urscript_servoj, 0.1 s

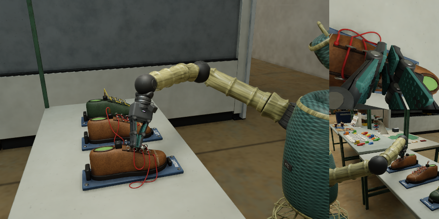R joints 114 33 81 91 -60 -58 -54, 819 43 954, 19 57 -80, 91 20 36, 6. Torso joints 367. Camera 768 968 1426, -6 -94 -35, -100 7 -1
servoj([1.9897, 0.5720, 1.4123, 1.5907, -1.0471, -1.0181, -0.9348])
rq_move(241)
set_torso([0.367])

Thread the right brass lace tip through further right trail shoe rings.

servoj([1.9984, 0.5731, 1.4001, 1.5915, -1.0601, -1.0258, -0.9227])
rq_move(207)
